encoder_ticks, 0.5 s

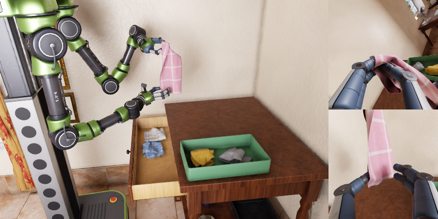R joints -31 -10 105 96 -26 -10, 549 71 1053, 95 27 18, 27 -96 0, 42, tips 0 -29 144, 12 30 146, -12 30 146. L joints 12 19 131 70 -113 16, 565 106 1275, 72 -70 0, -45 -46 -76, 0, tips 0 1 142, 12 -2 146, -12 -5 149. Torso joints 650. Base. Camera 369 -1182 1542, 12 89 -43, 99 -16 -5
1699,1940,3247,3143,1757,1937,42,0,-29,144,12,30,146,-12,30,146,2181,2268,3539,2842,767,2225,0,0,1,142,12,-2,146,-12,-5,149,650,0,0,2048

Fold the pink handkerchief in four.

1713,1951,3236,3139,1744,1942,46,0,-32,145,12,32,146,-12,31,146,2181,2268,3540,2842,767,2224,0,0,-24,125,12,22,131,-12,24,131,650,0,0,2048
